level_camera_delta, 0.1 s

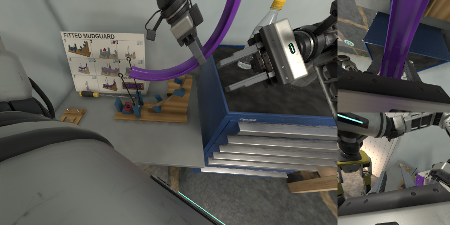R 121 150 209, -93 26 -25, -36 -57 73, 40. L 98 189 368, 61 79 -5, 7 0 100, 57. Base. Head 31 53. Camera 1262, 0 80 60, 100 0 0

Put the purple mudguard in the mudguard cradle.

R500500500500500500500 L472525502500500500490 B500500500
